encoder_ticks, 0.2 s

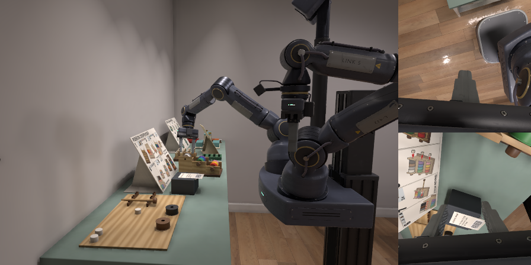R joints -9 55 -66 71 51 86 16, 524 -355 164, 0 40 -92, -93 -33 -15, 56. L joints -22 -44 -21 122 -35 100 -19, 152 363 322, 0 0 -100, -34 -94 0, 0. Torso joints 541. Base. Camera 325 1040 444, 9 -99 -13, -100 -9 0
1947,2671,1293,2858,2632,3023,2232,56,1795,1552,1810,3439,1652,3188,1832,0,541,0,0,2048

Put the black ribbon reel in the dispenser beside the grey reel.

1779,2677,1260,2987,2602,2889,2187,56,1794,1551,1809,3439,1652,3188,1831,0,541,0,0,2048
